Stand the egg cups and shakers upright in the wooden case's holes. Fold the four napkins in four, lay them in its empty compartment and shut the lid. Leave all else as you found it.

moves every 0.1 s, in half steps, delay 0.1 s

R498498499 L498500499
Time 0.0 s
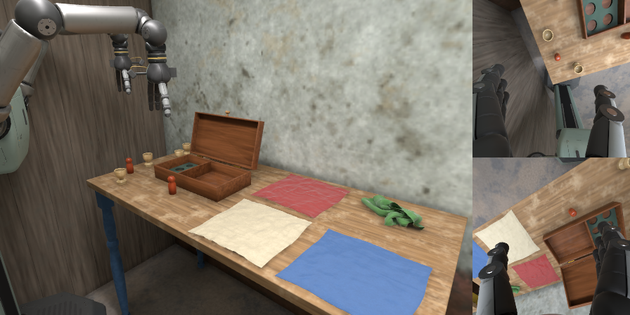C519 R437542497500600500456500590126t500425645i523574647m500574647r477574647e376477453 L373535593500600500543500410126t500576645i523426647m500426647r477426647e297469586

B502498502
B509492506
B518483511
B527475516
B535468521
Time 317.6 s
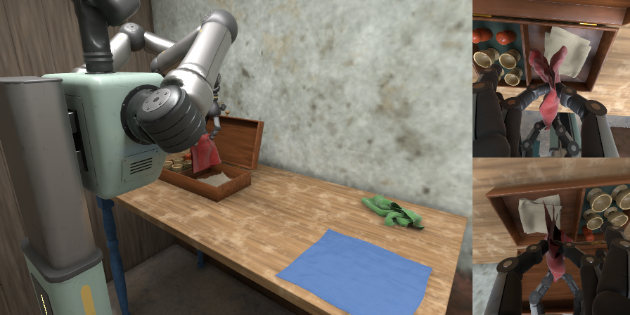C519 R455581532522595524424501566000t500489644i523578645m500506644r477577645e488484467 L470580550493599492576500434000t500511643i523423646m500493644r477416643e404483541

hold
hold
R501506502503500500500 L501506502503500500500
R502514509506498500500 L504514507506500500500e505516509
R505524515508498501500 L506526513510500499500e507526515
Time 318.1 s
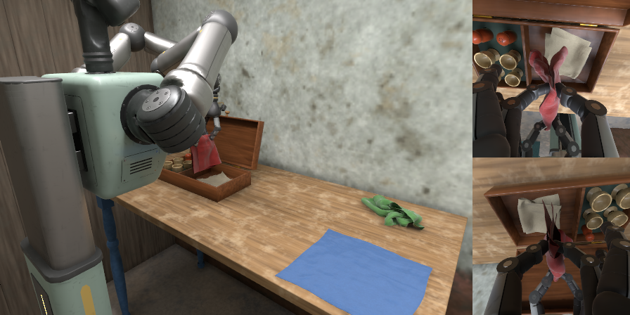C519 R455582532522594525425500566000t500489644i523578645m500506644r477577645e489485467 L470581550493599493576501434000t500511643i523423646m500493644r477416643e405483541

R505532522511498501500 L506532519513500500500e510524512
R503530521513496502500 L503532519514500501500
R499526517512496505500 L501528517515502503500
R495518512512496508500 L495520512512502505500
R491512511511494509500 L489514509511500509500
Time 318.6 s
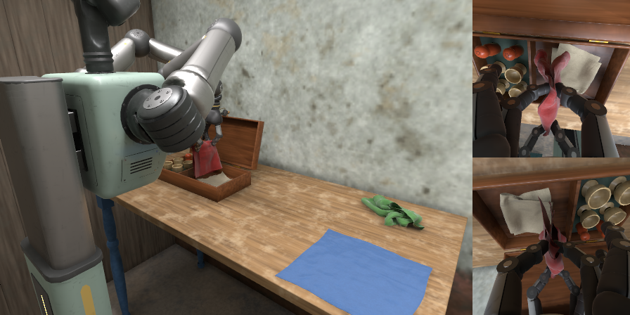C519 R456590538518592535423491563000t500489644i523578645m500506644r477577645e491489470 L471589556492600505575510434000t500511643i523423646m500493644r477416643e408488543

R488508508509494511500 L488510508510500512500
R487508509509494511500 L488508508510500512500t500483492
R488510508509494511500 L488508508509500511500
R488510508511494509500 L487508509509500511500
R487508509511494509500 L487508509512500511500
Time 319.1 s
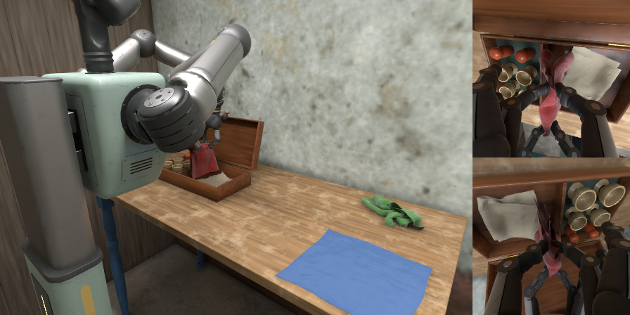C519 R453593542507590544421479557000t500489644i523578645m500506644r477577645e498493469 L468593559481597513573523436000t500511643i523423646m500493644r477416643e414489540

R487508509509494511500 L487508509512500511500
R487510509509494511500 L487510509510500512500
R488510508509494511500 L488510508509500511500
R488510508509494511500 L488510508509500511500
R490510506508494509500e516514497 L490508506509500511500
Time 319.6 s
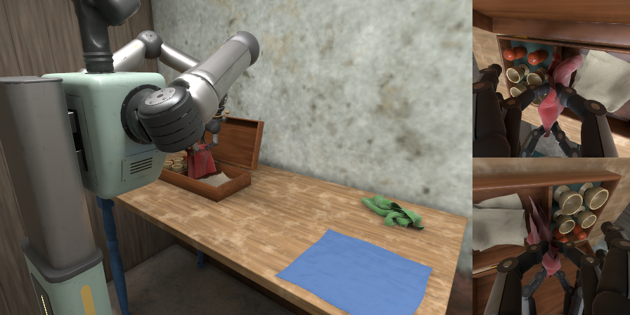C519 R449595545497586551420467550000t500489644i523578645m500506644r477577645e503498469 L464595562472593522570536439000t500511643i523423646m500493644r477416643e420490537

R491514505 L490514506
R491518505 L491520505
R499520498 L499518498
R509516489 L508516491
R518508482500502500500 L518508482499500498500
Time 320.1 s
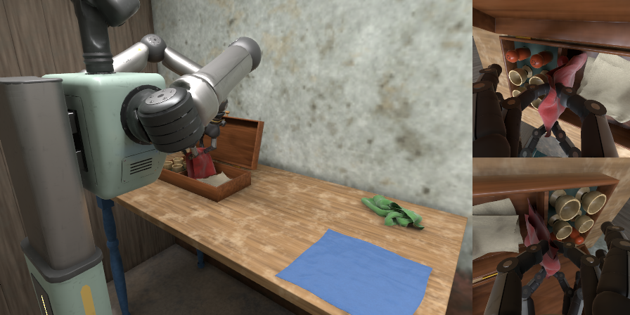C519 R448600546493584553420463548000t500489644i523578645m500506644r477577645e505502470 L463600564468591525569540440000t500511643i523423646m500493644r477416643e423493537

R522502479499502498500 L523502478
R520500477 L523500478499500498500
R522500479499500498500 L520502477497500497500
R523502478497502497500e514492488 L522504479
R523504478e508490491 L523504478
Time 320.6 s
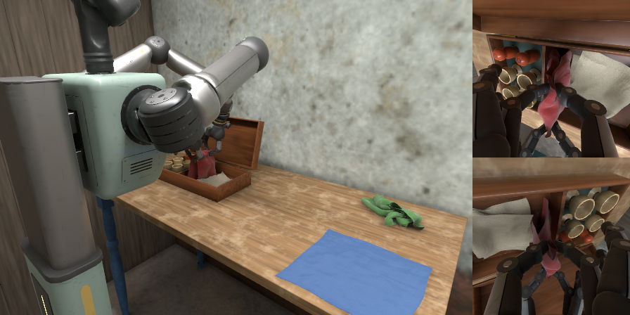C519 R454601541494585552420464549000t500489644i523578645m500506644r477577645e510502467 L469601559470592523570538439000t500511643i523423646m500493644r477416643e427495535

R522506479 L522506479500500497500
R522510479499500498500 L522508479499500496500
R517510483 L517508483
R512506487499502498500 L512506487
L506502492
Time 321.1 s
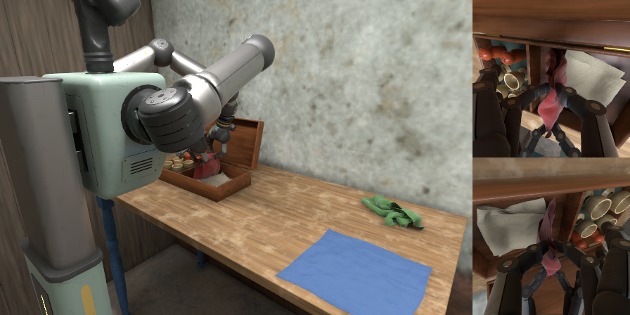C519 R459603536496586551420466550000t500489644i523578645m500506644r477577645e513501464 L474603554472593523570536439000t500511643i523423646m500493644r477416643e431497533

R500500494 L502500496499500498500
hold
hold
hold
hold
R503502495 L503502495
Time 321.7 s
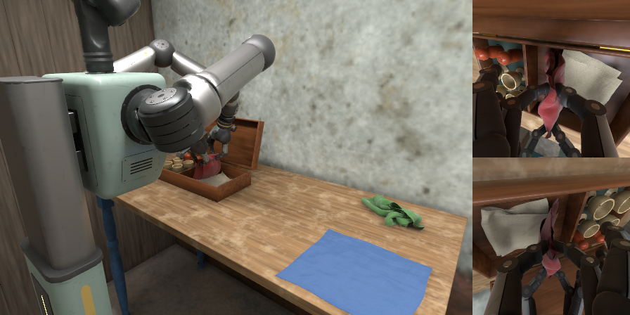C519 R460604535497586551421467551000t500489644i523578645m500506644r477577645e514501464 L475604553472593522570536439000t500511643i523423646m500493644r477416643e431498533

R508506491 L508504491
R514510488499500498500 L512508487
R518512484 L517512483
R517512483 L516514481499500498500
R517512483 L517512483
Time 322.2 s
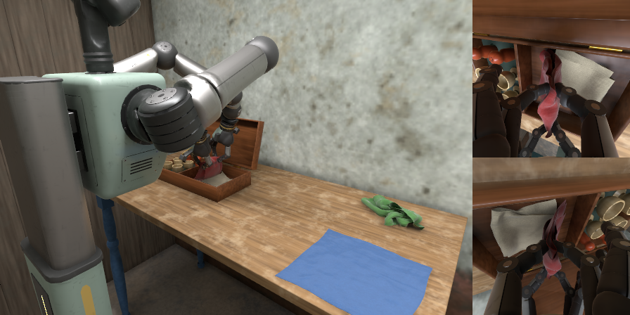C519 R463606533497586550420468551000t500489644i523578645m500506644r477577645e516502463 L478606550472593522570536439000t500511643i523423646m500493644r477416643e434500531

R515514484499500498500 L515514484499500498500
R515516484 L515516484
R514518485499502498500e504504499 L514518485499500498500
R512518487 L512520487
R512520487 L512520487500502497500
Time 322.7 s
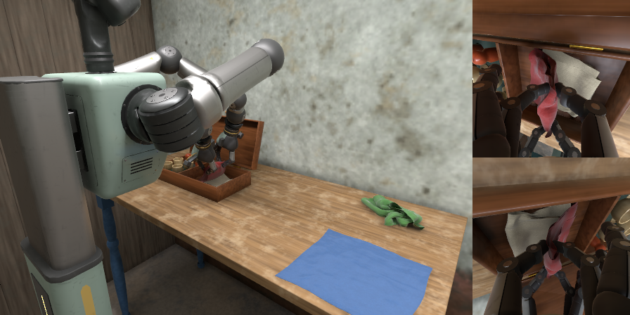C519 R468611529499587550420469552000t500489644i523578645m500506644r477577645e519503461 L483610546473594521571534438000t500511643i523423646m500493644r477416643e438503529

R512520487499500498500 L512520487
R512518487 L511518488499500498500
R509520489 L508518491
R508522491499502498500 L508520491499500498500
R506518492 L506520492
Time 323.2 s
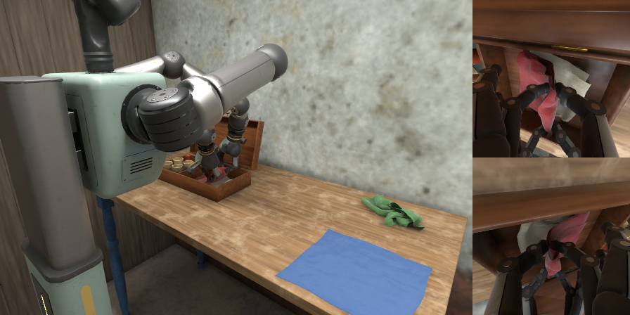C519 R471616526499587549420470552000t500489644i523578645m500506644r477577645e522507460 L486616544474595520571533438000t500511643i523423646m500493644r477416643e441508528

R505516493500500497500 L505516493499500498500
R503512495500500497500 L503512495
R500508497 L500508497500500497500
R499502498 L499502498
hold
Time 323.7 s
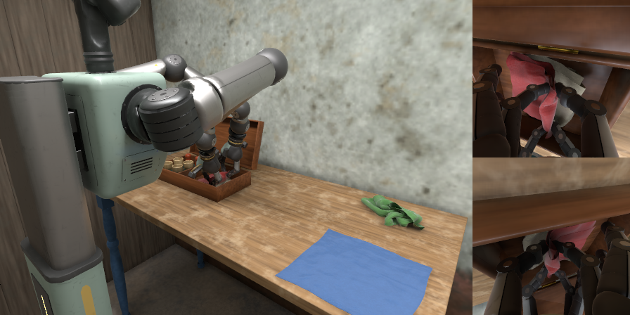C519 R472620525501587549420471553000t500489644i523578645m500506644r477577645e522509461 L487620542476595519571531437000t500511643i523423646m500493644r477416643e442511528

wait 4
L497500500
hold
hold
hold
Rt500506497i500502499m500493497r500503499 Lt500485493i500497499m500521489r500497498
Rt500500499i500512494m500502500r500512494 Lt500495497i500488493m500508496r500490493
Rt500492500i500518490m500511502r500518489 Lt500506501i500486492m500493502r500483488
Rt500490501i500517490m500514503r500520487 Lt500510502i500482488m500487503r500485489
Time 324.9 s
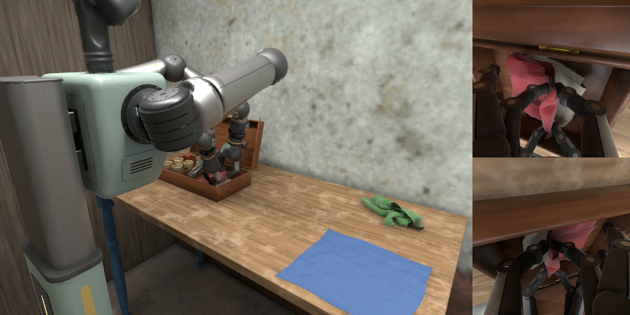C519 R472620525501587549420471553000t500488644i523581644m500506644r477581644e522509461 L487620543476595519572531437001t500511643i523419644m500493644r477416643e442511528

Rt500490501i500513491r500514490 Lt500511502i500487491m500485503
Rt500494501i500509493r500509493 Lt500508501i500489492m500491501
Lt500504500m500497500
Rt500499500i500503497 Lt500501500
R500498497 L500496497i500499499
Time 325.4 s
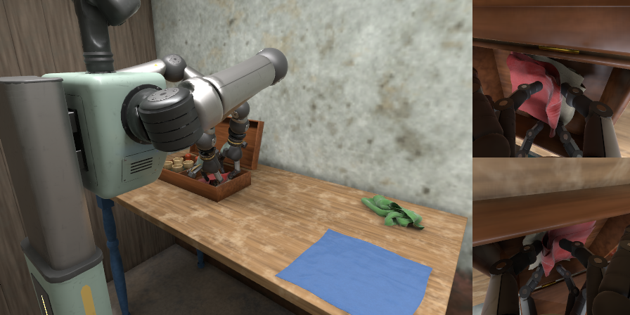C519 R472620525501587549420471553023t500479645i523601631m500520647r477602630e522509461 L487620543476595519572531437025t500522645i523398630m500480646r477404635e442511528

R503494495499500498500 L502492493499500498500
R508490491497502497500 L507490489497500497500
R511488488497502497500e496482495 L510488487497500497500
R512488487497502497500 L511488485497500497500
R512488487496502495500 L514488485496500495500
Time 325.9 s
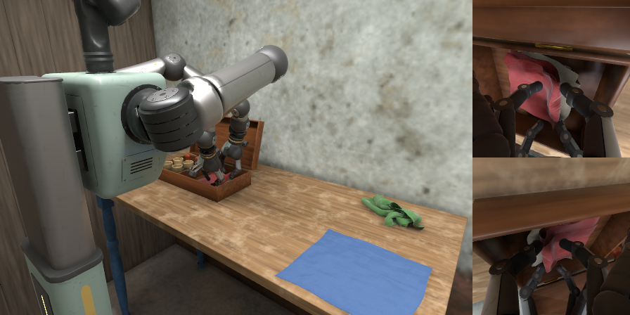C519 R474618523503588547420473554024t500478645i523602629m500520647r477603629e522507460 L489618541477596518572529437025t500522645i523398629m500480646r477404635e441510528

R512488487496502495500 L515488487496500495500
R512488487496502495500 L514488488496500495500
R512484487496502495500 L512484487496500495500
R509480489496502495500 L507480489496500495500
R505474493497502497500 L502474493496500495500
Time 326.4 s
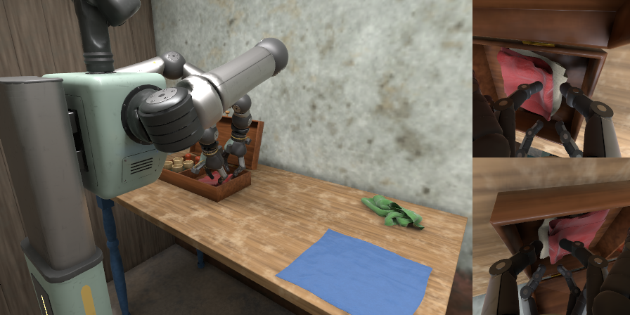C519 R478615520507589544420478556024t500478645i523602629m500520647r477603629e522503458 L493615537481597515573524436025t500522645i523398629m500480646r477404635e441508528

R500468497497504497500 L499468498496500495500
R496464501497504497500 L497462500496500495500
R496462501496502495500 L497462500497500497500
R496466501e486474496 L497468500497500497500
R497474500497500497500e487478498 L497476500
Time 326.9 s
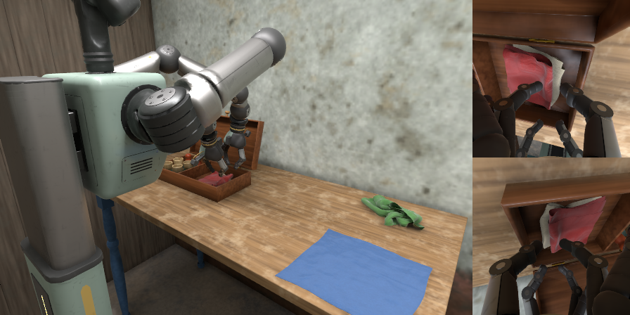C519 R478607520511590541421482559024t500478645i523602629m500520647r477603629e519496457 L493607537485598511574519435025t500522645i523398629m500480646r477404635e437502530

R499486498e492488499 L497486500
hold
L499498498
hold
hold
R501496492t500497500m500504500 L497494497499496498500t500504500m500496500
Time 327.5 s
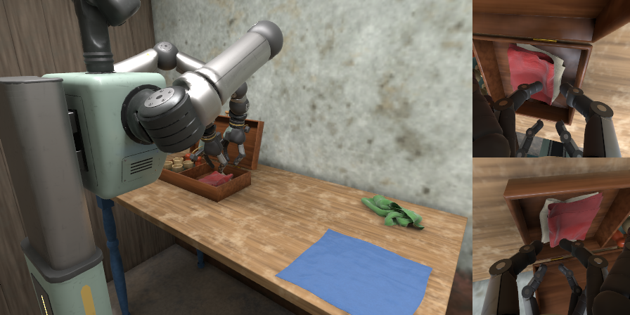C519 R478603520512591540421484559024t500478645i523602629m500520647r477603629e518493456 L493603537485598511574518435025t500522645i523398629m500480646r477404635e435500530

R504490483497496500500t500493500m500507500 L495490494497494497500t500507500m500493500
R509482471496490498500t500490500m500510500 L491482489497490497500t500510500m500490500
R517476459493486498500t500488500m500511500 L488476486496484495500t500512500m500489500
R524474451492484497500t500488500m500512500 L486474480496480493500t500512500m500488500
R527476445490482498500t500490500e530476446 L486478478496478493500t500509500
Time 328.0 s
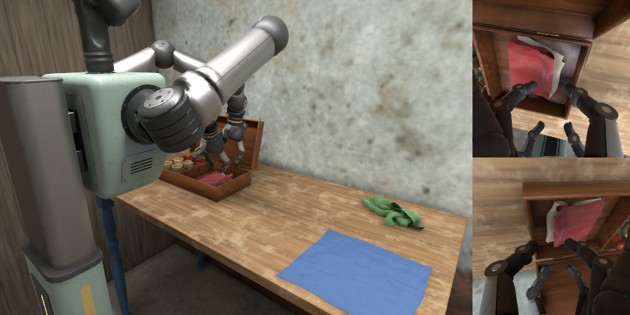C519 R481600514510592538417487554042t500470645i523602629m500529647r477603629e521490451 L492600535487599507579515441042t500531645i523398629m500470647r477404635e432498533

R527482451490476498500 L488484476496474495500
R527490458492472497500 L489492475499470496500
R527498461492472497500 L491500474500470497500e494502505
R530502461492470497500 L491502474502470499500
R530502461492468497500 L491500471500468497500
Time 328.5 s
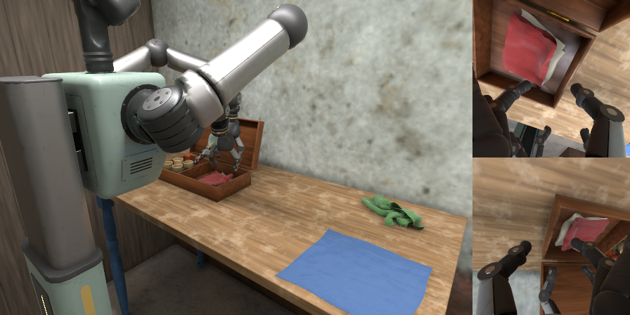C519 R488596502505594532407493535059t500461645i523602629m500537647r477603629e530487437 L489596529491600503592509462059t500539645i523398629m500462646r477404635e426497537

R531502463490470495500 L491502471500468497500e495500504
R531502463492470494500 L491504471500468497500e497490497
R530504461493470495500 L490502469500470497500e499494498
R530502461492470497500 L491502471500470497500
R531502463492470497500 L489504472502470499500
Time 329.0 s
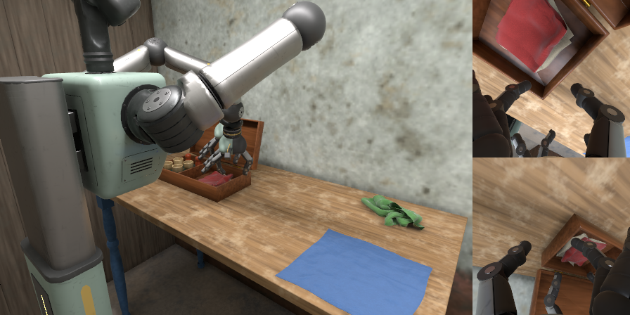C519 R497597491500597526400498507059t500460645i523602629m500537647r477603629e537488424 L487597521493600501599507491059t500539645i523398629m500462646r477404635e425497538

R531504466492470497500e525522458 L489504472502468499500
R531504463492470497500e525524458 L491504471500468497500
R530502461493470495500e522524461 L491502471500468497500
R530502461492468494500e520524465 L489502472500470497500
R528504463490470495500e515520469 L489504472500470497500
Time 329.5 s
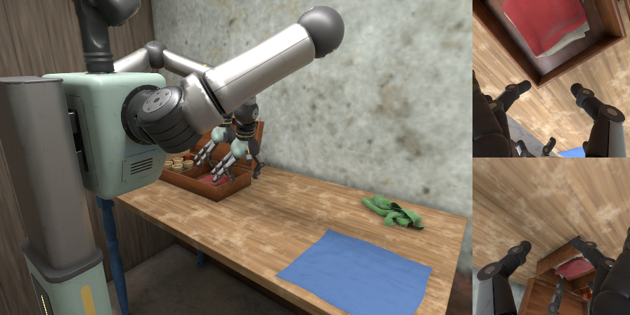C519 R506598481497598519402501479059t500460645i523602629m500537647r477603629e543492412 L485598514495600500598505521059t500539645i523398629m500462646r477404635e424499539

R530504464492470497500e515522469 L490504469500468497500e502498499
R530502464493470495500e515524469 L491502471500468497500e502484490
R530502461492470494500 L491502471503470497500
R530504461490468495500 L490504469502470499500
R531502463492468497500e506514474 L490504469500468497500
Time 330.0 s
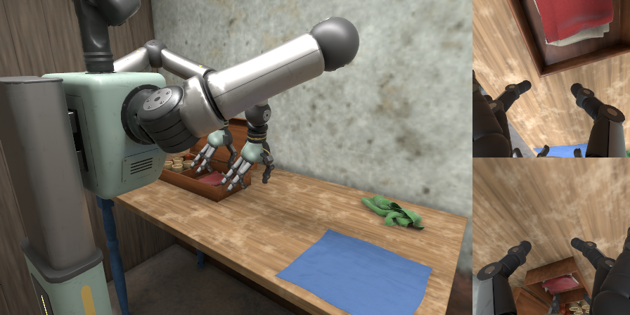C519 R514599471497599510412502452059t500460645i523602629m500537647r477603629e546498403 L483599506497600500588503548059t500539645i523398629m500462646r477404635e424498539

R528502465492470497500e511524472 L491504474500468497500
R528504463493472495500 L489504472500470497500
R525502468493476495500 L492502475500476497500
R519500476495480497500 L492500481500480497500
R513500484495486497500 L494500487502486499500
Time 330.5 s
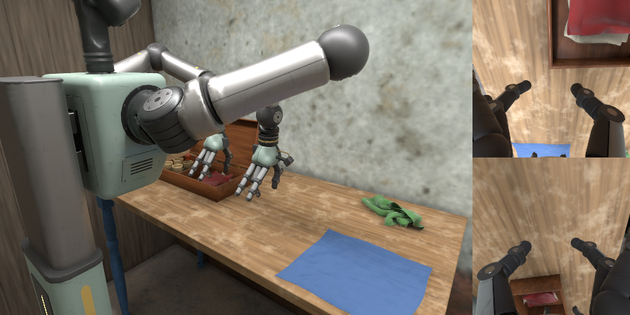C519 R522600461499600502429501430059t500460645i523602629m500537647r477603629e548502396 L481600499499600500571500570059t500539645i523398629m500462646r477404635e425501539

R505500490497492497500 L496502493500492500500
R500500494499496498500 L496502495500496500500
hold
L497498500
hold
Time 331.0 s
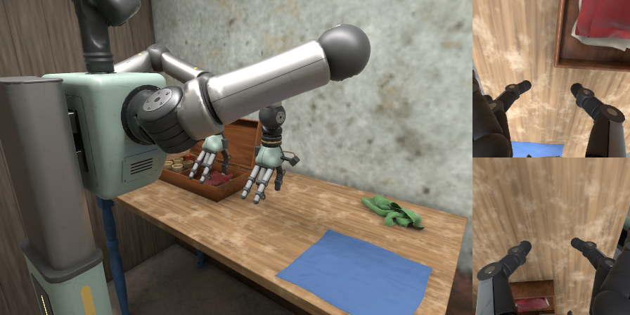C519 R525601458500600500434500425059t500460645i523602629m500537647r477603629e548502395 L480601497500600500566500576059t500539645i523398629m500462646r477404635e426502539

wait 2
B500498500
B500492500
B500484500
B500475500
B500466500
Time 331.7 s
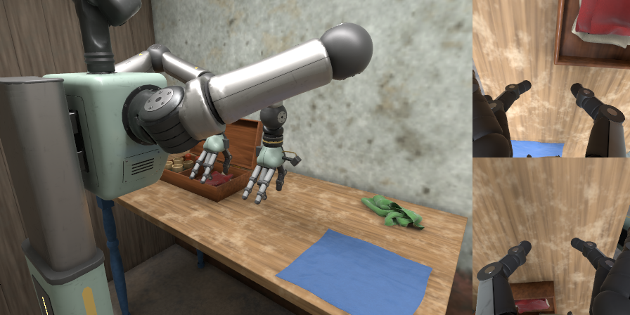C519 R526600457500600500434500425059t500460645i523602629m500537647r477603629e551502393 L482601495500600500566500575059t500539645i523398629m500462646r477404635e429502537

B500459500
B499453499
B499448499
B500443500
B500438500
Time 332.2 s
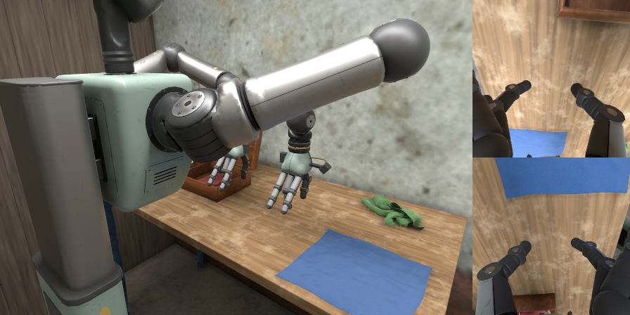C519 R544601441500600500434500425059t500460645i523602629m500537647r477603629e568502377 L500601480500600500566500575059t500539645i523398629m500462646r477404635e446502522

B499436500
B499434499
B500435499
B500435499
B499436500
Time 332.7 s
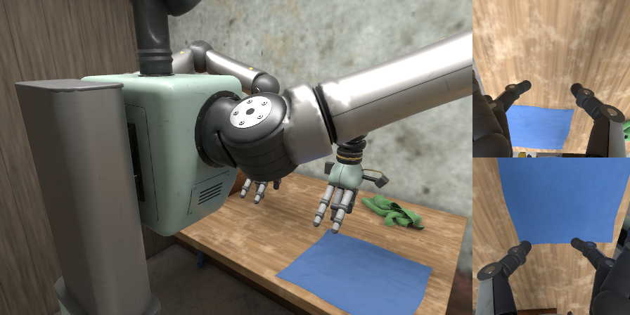C519 R570601418500600500434500425059t500460645i523602629m500537647r477603629e594502355 L526601457500600500566500575059t500539645i523398629m500462646r477404635e472502500

B499441500
B500445499
B500449499
B500457500
B500463500
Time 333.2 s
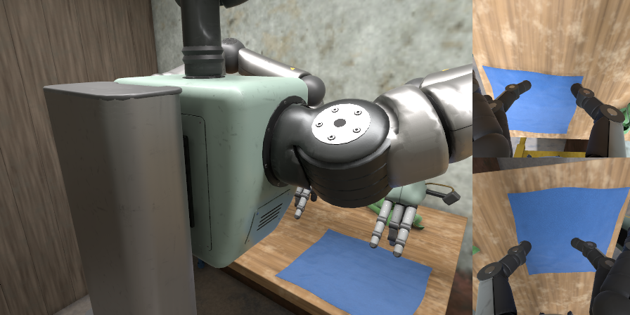C519 R595601397500600500434500425059t500460645i523602629m500537647r477603629e618502333 L550601436500600501566500575059t500539645i523398629m500462646r477404635e497502479

B500470500
B499479500
B499487500
R496498501
hold
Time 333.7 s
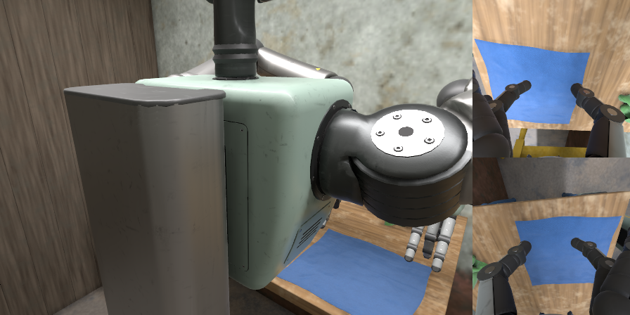C519 R606601387500600500434500425059t500460645i523602629m500537647r477603629e629502324 L561601426500600501566500575059t500539645i523398629m500462646r477404635e507502469

hold
hold
hold
hold
hold
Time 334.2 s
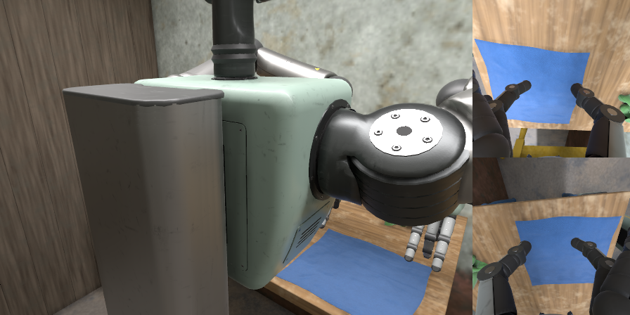C519 R605601388500600500434500425059t500460645i523602629m500537647r477603629e629502324 L561601426500600500566500575059t500539645i523398629m500462646r477404635e507502469

hold
R493504498 L495506497
R490514495 L490514495
R484528490 L485528492
R477540488502500499500 L480540489502500499500
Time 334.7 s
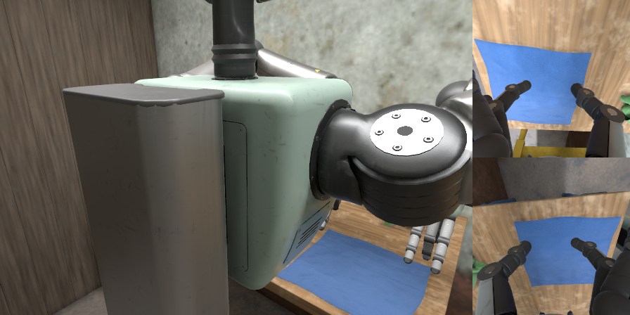C519 R605602387500600500434500425059t500460645i523602629m500537647r477603629e629502324 L560602426500600500566500575059t500539645i523398629m500462646r477404635e508503469

R470550486502502499500 L474552485503502497500
R464560483502502499500 L469560482
R466560485e514550517 L469560482500502497500
R468554485502502499500 L473554484500502497500
R475544487 L480546489
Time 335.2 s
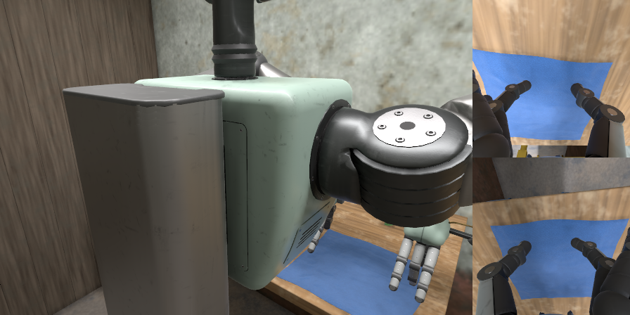C519 R597616384501600501433501426059t500460645i523602629m500537647r477603629e632511328 L554616422501600502567498574059t500539645i523398629m500462646r477404635e510512471

R484532490502500499500e505530509 L486534493502500499500
R490526495e505534503 L492526497
R496522498e506530498 L496522498
R497516500 L497518500
R497512500 L497512500
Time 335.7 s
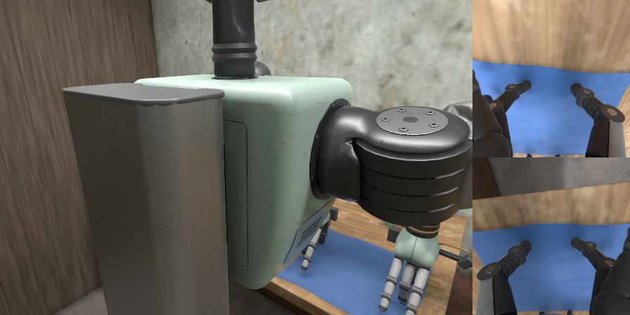C519 R594626382501600502433502426059t500460645i523602629m500537647r477603629e633520330 L551626420502600502567497574059t500539645i523398629m500462646r477404635e512518471

R497510500 L497508500
R497508500 L497508500
hold
Rm500501500
Lm500499501
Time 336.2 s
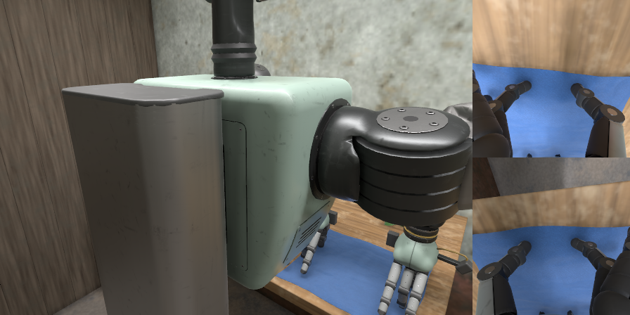C519 R594628382502600501433502426059t500460645i523602629m500537646r477603629e634522331 L551628420502600502567497574059t500539645i523398629m500463646r477404635e512520471

hold
Rt500502500m500499501 Lt500499500m500501501r500493494
Rt500503500i500499501m500496500 Lt500497500i500501501m500504501
Rt500507499i500496503m500490499r500498502 Lt500493499i500504503m500509500r500496497
R500502500t500502500i500501500m500498501r500500499 Lt500497500i500500499m500502501r500497497
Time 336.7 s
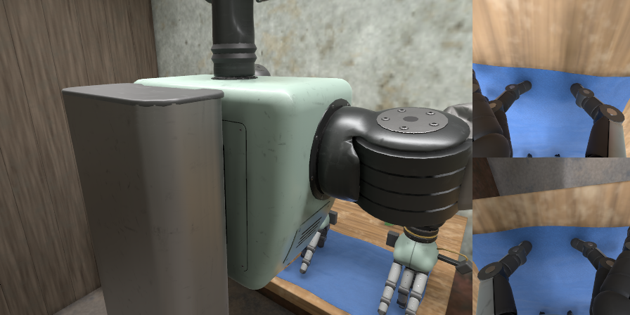C519 R594628382501600501433502426057t500462645i523602630m500536646r477603629e633522331 L551628420502600502567498574057t500538645i523398630m500463646r477400631e512520471

R500502500t500504500i500501500m500495500r500499500 Lt500496499i500499499m500506500
Rt500500501i500502498m500502501r500502498 Lt500501500m500500501r500498498
Rt500501500m500500501r500503497 Lt500499500m500501501
Rt500502500m500497501r500503497 Lt500499500m500502500
Rt500506499i500500499m500492499r500501499 Lt500495500i500503503m500508500r500503502
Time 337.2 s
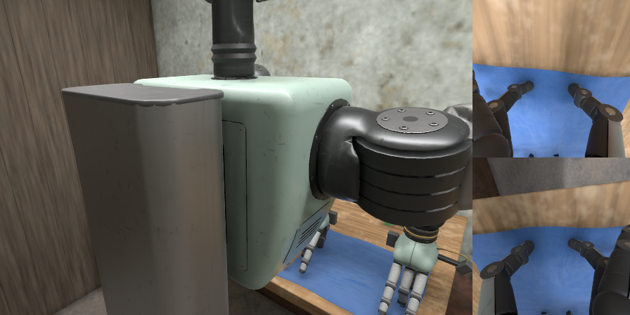C519 R594628382501600501433502426050t500465645i523600631m500533646r477600632e634522331 L551628420502600502567498574051t500535645i523398629m500466646r477398629e512520471

Rt500508498i500498502m500488498r500497502 Lt500500501i500499500m500500501r500499500
Rt500509499i500496504m500487498r500495504 Lt500496500i500501501m500505500r500500501
Rt500500501i500506495m500501501r500505495 Lt500499500i500499499m500500501r500498498
Rt500503500i500506495m500499501r500507494 Lt500497499m500503500r500499500
Rt500504500i500501499m500498500r500504496 Lt500493499i500501500m500509499r500502502
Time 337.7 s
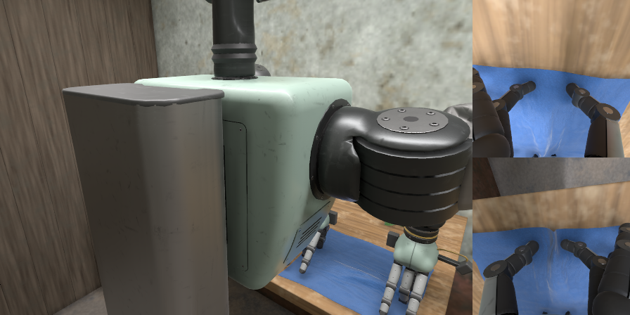C519 R594628382502600502433502426033t500472644i523598633m500523645r477595636e634522331 L551628420502600502567498574045t500531645i523399631m500469645r477399630e512520471

Rt500503500m500498500r500501499 Lt500499500i500498498m500500501r500498498
Rm500500501r500501499 Lt500496500i500499499m500505500r500500499
Rt500499500i500502498m500503501 Lt500502501m500498502r500499499
Rt500497501i500505496m500506502r500504497 Li500496496r500497497
Rt500496501i500506495m500507502r500510491 Lr500496496
